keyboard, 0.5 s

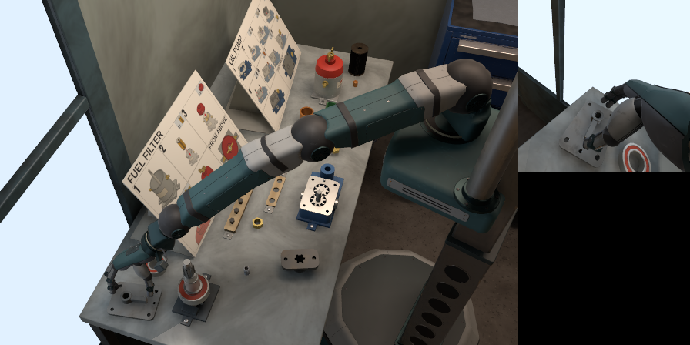R -336 1155 591, -6 93 -36, -99 0 16, 75, tips 15 2 125, 24 92 125, 7 92 125. Camera 1207, -2 77 64, 100 2 0

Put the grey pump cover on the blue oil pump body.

> f8 x1
